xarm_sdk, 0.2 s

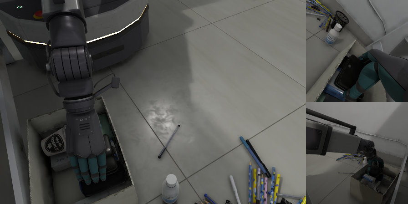R 711 -196 130, -5 -14 -99, 98 -20 -2, 93, tips 16 -11 121, 21 102 120, 4 101 123, -13 101 119, -28 96 102. Camera 992 -187 622, -56 31 -77, 51 86 -2
arm.set_servo_cartesian([711.4, -195.9, 130.5, -178.9, 8.1, 78.7])
arm.set_gripper_position(850)
arm.move_thumb(15.8, -11.1, 121.4)
arm.move_index(21.1, 101.7, 119.6)
arm.move_middle(4.3, 100.8, 123.0)
arm.move_ring(-12.7, 100.7, 119.3)
arm.move_little(-28.2, 95.7, 101.6)

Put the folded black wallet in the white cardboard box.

arm.set_servo_cartesian([711.4, -196.0, 115.6, -179.0, 8.2, 78.7])
arm.set_gripper_position(753)
arm.move_thumb(12.9, 1.1, 122.4)
arm.move_index(20.5, 92.8, 121.6)
arm.move_middle(4.8, 93.0, 123.8)
arm.move_ring(-12.0, 95.3, 120.3)
arm.move_little(-28.1, 95.5, 101.6)
